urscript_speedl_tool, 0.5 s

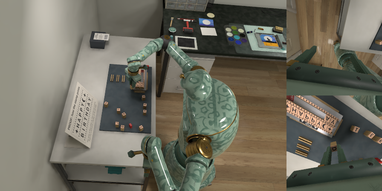R 11 1240 998, -2 100 0, 63 1 -77, 19. L 98 1154 436, 0 100 1, 11 -1 99, 110. Base. Camera 2165, 5 80 59, 100 -7 0

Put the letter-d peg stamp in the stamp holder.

speedl(in_tool([0.183, -0.014, 0.012, 0.00, -0.01, -1.49]), a=5) # right
rq_move(255) # right
speedl(in_tool([0.000, 0.000, 0.000, 0.00, 0.00, 0.00]), a=5) # left
rq_move(0) # left
set_base([0.000, 0.000, 0.000])
